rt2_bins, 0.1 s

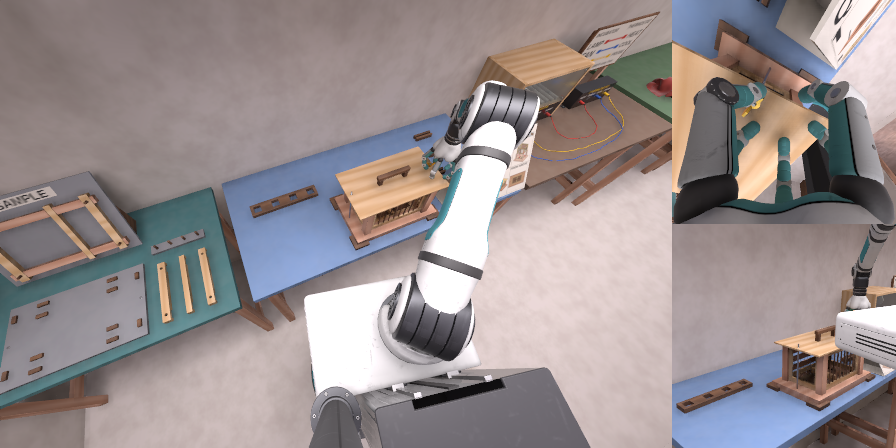R 610 -353 227, 0 0 -100, -98 22 0, 69, tips 0 -46 148, 38 -12 147, 24 33 147, -24 34 147, -39 -13 146. Base. Camera 7 172 1004, 49 -10 -87, -19 -98 0

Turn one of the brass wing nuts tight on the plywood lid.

0 124 131 128 128 128 128 146 128 129 128 128 128 128 128 128 128 128 128 128 128 128 128 128 128 128
